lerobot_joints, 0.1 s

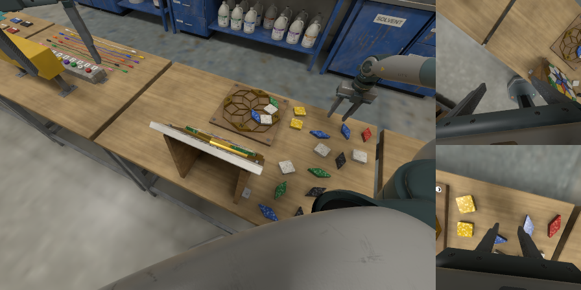R joints 73 78 -102 69 -82 62 31, 479 -739 82, 0 0 -100, -67 -75 0, 53. L joints 113 33 -96 92 -71 96 -121, 621 173 470, 0 0 -100, 0 -100 0, 128. Torso joints 864. Base. Head -20 57. Camera 122 -27 736, 51 -19 -84, -34 -94 0
{"right_j1.pos": 72.9, "right_j2.pos": 77.6, "right_j3.pos": -101.9, "right_j4.pos": 68.6, "right_j5.pos": -82.3, "right_j6.pos": 61.9, "right_j7.pos": 31.2, "right_grip.pos": 41, "left_j1.pos": 113.0, "left_j2.pos": 33.1, "left_j3.pos": -95.8, "left_j4.pos": 92.1, "left_j5.pos": -70.6, "left_j6.pos": 96.1, "left_j7.pos": -120.9, "left_grip.pos": 100, "t1.pos": 863.9, "forward.pos": 0.0, "left.pos": 0.0, "turn_left.pos": 0.0, "pan.pos": -20.0, "tilt.pos": 57.0}

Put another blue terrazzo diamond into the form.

{"right_j1.pos": 69.6, "right_j2.pos": 80.7, "right_j3.pos": -102.0, "right_j4.pos": 65.7, "right_j5.pos": -78.6, "right_j6.pos": 59.4, "right_j7.pos": 27.9, "right_grip.pos": 41, "left_j1.pos": 113.0, "left_j2.pos": 33.0, "left_j3.pos": -95.8, "left_j4.pos": 92.0, "left_j5.pos": -70.6, "left_j6.pos": 96.1, "left_j7.pos": -121.0, "left_grip.pos": 100, "t1.pos": 863.9, "forward.pos": 0.1, "left.pos": 0.0, "turn_left.pos": 0.0, "pan.pos": -19.9, "tilt.pos": 56.9}
